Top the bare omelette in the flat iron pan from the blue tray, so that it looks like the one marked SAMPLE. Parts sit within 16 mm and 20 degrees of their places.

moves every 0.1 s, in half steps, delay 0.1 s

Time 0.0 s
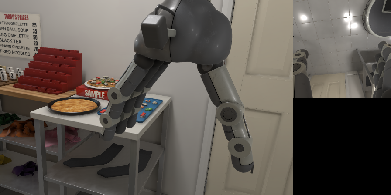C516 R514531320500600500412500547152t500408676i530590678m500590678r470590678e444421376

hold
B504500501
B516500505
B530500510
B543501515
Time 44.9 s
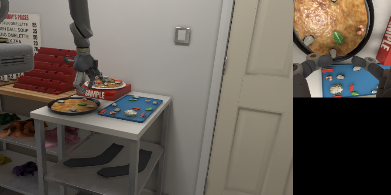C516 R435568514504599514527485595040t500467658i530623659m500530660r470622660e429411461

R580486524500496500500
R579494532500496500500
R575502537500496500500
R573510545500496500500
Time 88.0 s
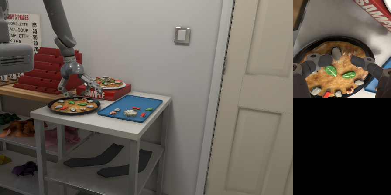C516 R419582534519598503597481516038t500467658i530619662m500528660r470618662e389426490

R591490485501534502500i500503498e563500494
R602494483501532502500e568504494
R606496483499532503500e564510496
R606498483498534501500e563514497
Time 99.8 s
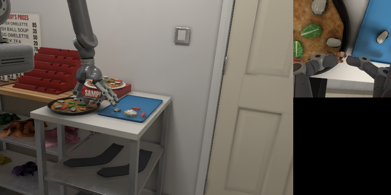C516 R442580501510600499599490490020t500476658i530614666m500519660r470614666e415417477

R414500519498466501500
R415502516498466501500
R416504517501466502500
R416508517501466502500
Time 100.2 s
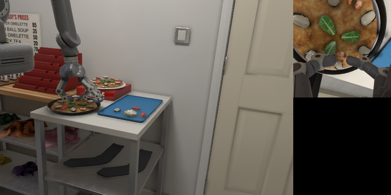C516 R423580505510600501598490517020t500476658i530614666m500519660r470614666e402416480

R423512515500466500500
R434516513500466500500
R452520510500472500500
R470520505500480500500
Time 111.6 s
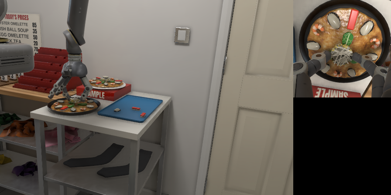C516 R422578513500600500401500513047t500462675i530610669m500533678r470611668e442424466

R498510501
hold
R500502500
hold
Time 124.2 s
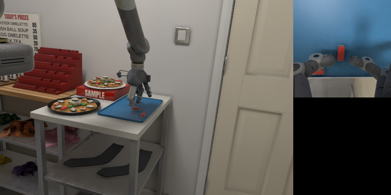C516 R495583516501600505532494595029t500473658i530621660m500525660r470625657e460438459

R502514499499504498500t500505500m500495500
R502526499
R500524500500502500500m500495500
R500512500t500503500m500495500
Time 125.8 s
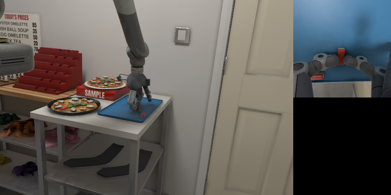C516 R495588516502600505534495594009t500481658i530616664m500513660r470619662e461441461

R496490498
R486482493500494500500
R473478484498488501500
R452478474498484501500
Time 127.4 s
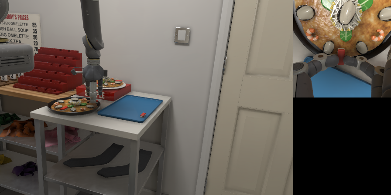C516 R442582517500600500481500598009t500481658i530613667m500513660r470613666e438425471

R497510502
hold
hold
R500500500
hold
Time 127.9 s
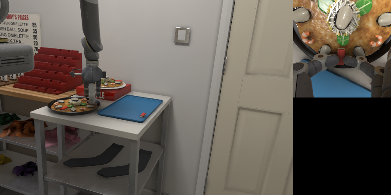C516 R441584518500600499479500598009t500481658i530613667m500513660r470613666e437427473

Rt500502500i500505497m500497499
R499502498t500501500i500502499m500499500
Rt500499500i500499500m500501500
Rt500497500i500497502m500503500
R500496500t500496500i500497502m500504500
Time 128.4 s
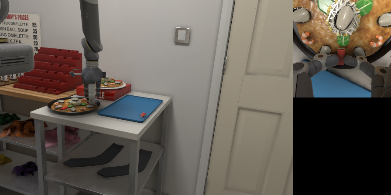C516 R440584518500600500479500598009t500481659i530614666m500513661r470613666e437427473

R500488500t500491500i500503498m500511500r500504497
R502484499t500494500i500509493r500508494
R509482496500492500500t500496499i500510492r500509494
R522482493500482500500i500509493r500507495
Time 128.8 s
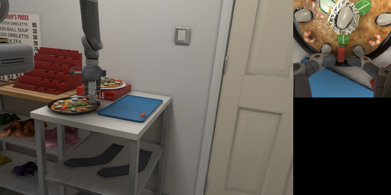C516 R441582518500600500478500598025t500474658i530617664m500523661r470618662e437426472

R541486485500474500500r500504496
R556492480500468500500i500503497r500502498e546504460
R569496474500466500500
R578498473500466500500
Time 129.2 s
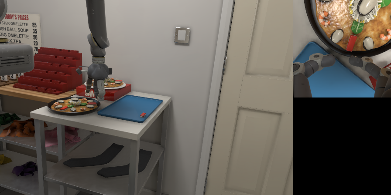C516 R449579515500600500461500592028t500473657i530623658m500524661r470623658e443425466

R581498473500466500500i500501499
R579500471500466500500
R579500471500466500500
R579500471500466500500
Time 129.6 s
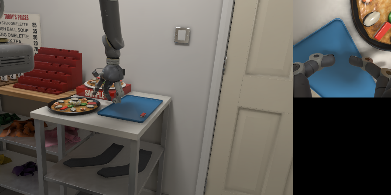C516 R468579508500600500435500576028t500473657i530624657m500524661r470624657e454428455

R581500473500466500500
R579502471500468500500
R579504471502466499500
R578508470499466498500
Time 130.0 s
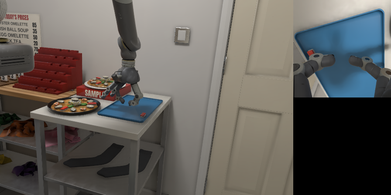C516 R486579502499600500417500556028t500473657i530624657m500524661r470624657e463432445

R572510474499466498500
R559514480500466500500
R544514483500472500500
R528510488502480499500
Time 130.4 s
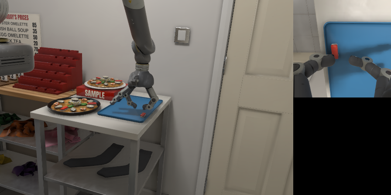C516 R501582496499600500406500533028t500473657i530624657m500524661r470624657e470439438

R512506497502490499500
hold
hold
hold
R500514500t500504500m500495499
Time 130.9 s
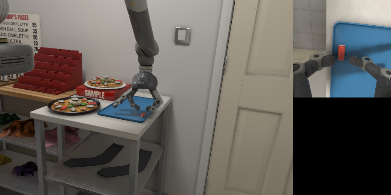C516 R504583495500600500404500527028t500473657i530624657m500524661r470624657e472441436

R500526500500498500500t500505500
R500524500m500494499
R500512500t500504500m500495500
R499504498m500495500
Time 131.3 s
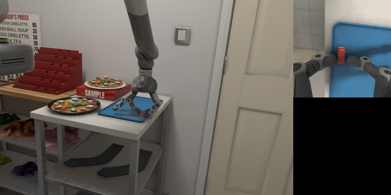C516 R504587495500600500403500526021t500476657i530624657m500521660r470624657e473444437

Rt500503500m500496500
Rt500503500m500495500
Rt500504500m500495500
Rt500504500m500495500
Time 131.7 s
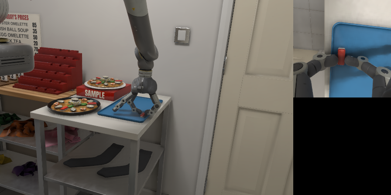C516 R504588495500600500403500526012t500480658i530624657m500515660r470624657e473444437

Rt500499500m500499500
Rt500501499i500498502m500498498r500497502
Ri500495505r500494505
Rt500502499i500493505m500497499r500494505
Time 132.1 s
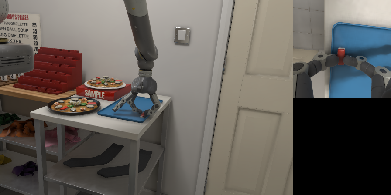C516 R504588495500600500403500526009t500481658i530624658m500513660r470623658e473444437

Ri500493505
Ri500496503r500495504
R500496500i500496503r500495504
R498490501
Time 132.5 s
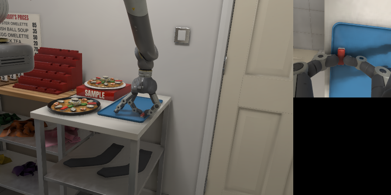C516 R504588495500600500403500526009t500481658i530617663m500513660r470618662e473444437

R489482509500494500500
R477478520500488500500
R459476532500482500500e488484510
R441474544500476500500e484482520
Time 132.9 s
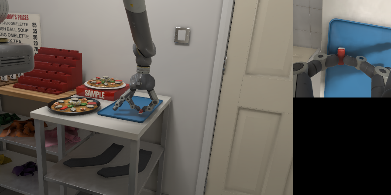C516 R501584497500600500402500522009t500481658i530614665m500513661r470614666e472442438

R426476551500474500500e478478532
R417478555500474500500e475480538
R411482554498474501500e473482539
R411486550498476501500e473484539
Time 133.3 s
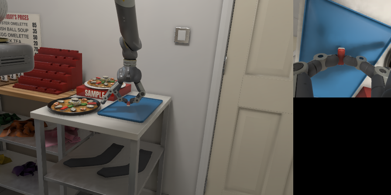C516 R483578510500600500400500500009t500481658i530614665m500513661r470614666e467437444

R408490546500476500500e473488539
R408492542500474500500
R407496537500474500500
R407498533501474502500
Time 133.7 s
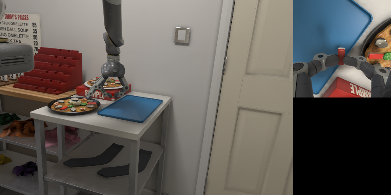C516 R463576520500600500402500480009t500481658i530614665m500513661r470614666e461434453

R403500528501474502500
R401500525500476500500
R402502522500476500500
R401504517500474500500e469502537
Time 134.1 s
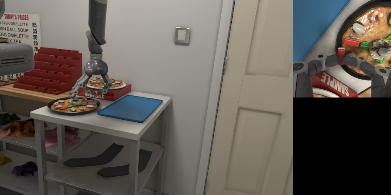C516 R444576525500600500407500464009t500481658i530614665m500513661r470614666e453432462

R400508511501474502500
R399512507499476503500
R408516506500474500500
R420520503500474500500
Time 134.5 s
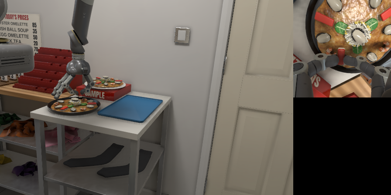C516 R419579528500600500417500444009t500481658i530614665m500513661r470614666e446432471

R440522499500480500500
R463522498500486500500
R482516498
R496510501
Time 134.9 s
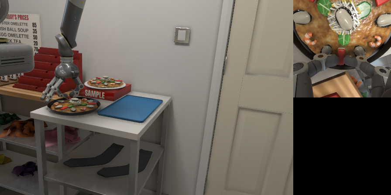C516 R407584528500600500426500433009t500481658i530614665m500513661r470614666e439435478

hold
R502502499
R500500500500498500500
hold
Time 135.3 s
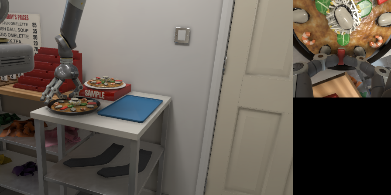C516 R407584528500600500426500433009t500481658i530614665m500513661r470614666e439436479

hold
R500502500
Rt500501500m500499500
R501500502t500499500m500501500
R501496502t500497500m500502500
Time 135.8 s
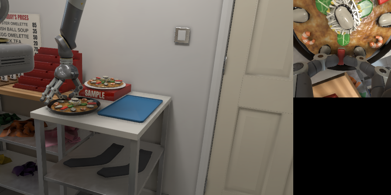C516 R407585528500600500426500432009t500481658i530614665m500513661r470614666e439436479

R500490500t500496500m500504500
R502482499t500491500i500504497m500511500r500504497
R513470501t500494500i500507495r500507494
R527460504i500509493r500509493
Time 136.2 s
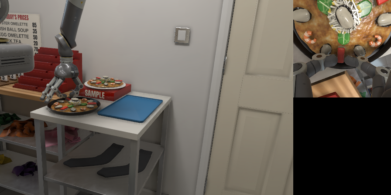C516 R407583528500600500426500432014t500478658i530614665m500515661r470614666e439435478

R548458507i500507494r500507494
R569460510i500505496r500505496
R583458512e540490455
R594454515e540494452
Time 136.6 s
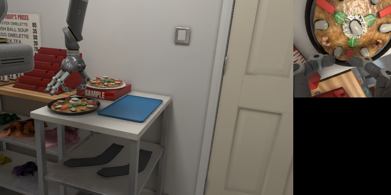C516 R417574530500600500426500432028t500473658i530623658m500524661r470623658e443430471

R598456514
R597460513
R595464514
R595470514
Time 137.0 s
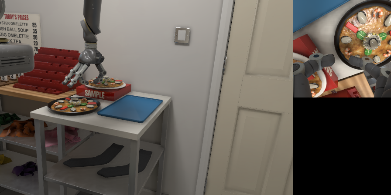C516 R439564533500600500426500432028t500473658i530625657m500524661r470624657e451429461

R588478514
R574484511
R553490508
R532496505
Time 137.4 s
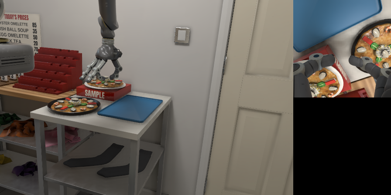C516 R458558536500600500426500432028t500473658i530625657m500524661r470624657e456431456

R517500503
R506500501
hold
hold
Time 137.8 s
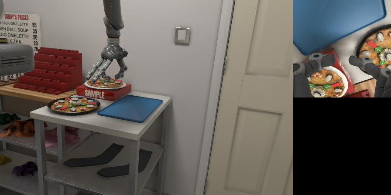C516 R463558536500600500426500432028t500473658i530625657m500524661r470624657e457432456

hold
hold
hold
hold
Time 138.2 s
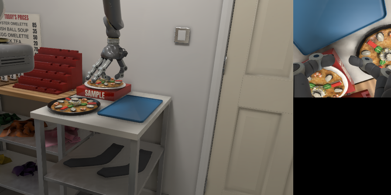C516 R462558536500600500426500432028t500473658i530625657m500524661r470624657e457432456

hold
hold
hold
hold
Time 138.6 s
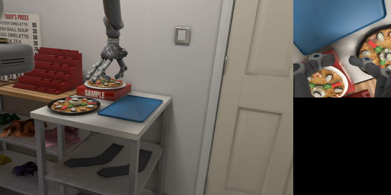C516 R462558536500600500426500432028t500473658i530625657m500524661r470624657e457432456

done
